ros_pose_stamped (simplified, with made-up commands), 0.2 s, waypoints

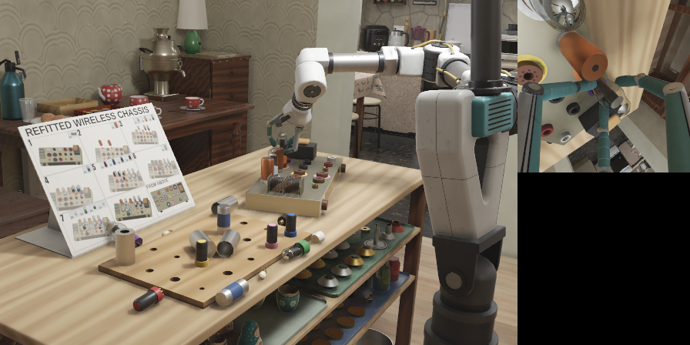R 730 -292 114, 56 -31 -77, 67 -38 64, 34, tips 0 -18 198, 22 13 199, -22 13 199. Base. Camera -419 1091 548, 64 -71 -28, -74 -68 3
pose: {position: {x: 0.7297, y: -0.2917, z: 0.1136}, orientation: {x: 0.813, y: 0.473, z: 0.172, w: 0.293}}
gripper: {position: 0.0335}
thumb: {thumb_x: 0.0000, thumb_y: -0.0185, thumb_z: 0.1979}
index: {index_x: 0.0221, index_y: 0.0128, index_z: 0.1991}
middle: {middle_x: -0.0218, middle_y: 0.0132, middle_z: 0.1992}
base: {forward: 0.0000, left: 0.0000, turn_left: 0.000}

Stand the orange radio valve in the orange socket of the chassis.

pose: {position: {x: 0.7300, y: -0.2923, z: 0.1125}, orientation: {x: 0.813, y: 0.474, z: 0.172, w: 0.292}}
gripper: {position: 0.0387}
thumb: {thumb_x: 0.0000, thumb_y: -0.0223, thumb_z: 0.1979}
index: {index_x: 0.0237, index_y: 0.0141, index_z: 0.1992}
middle: {middle_x: -0.0243, middle_y: 0.0141, middle_z: 0.1993}
base: {forward: 0.0005, left: -0.0001, turn_left: 0.000}
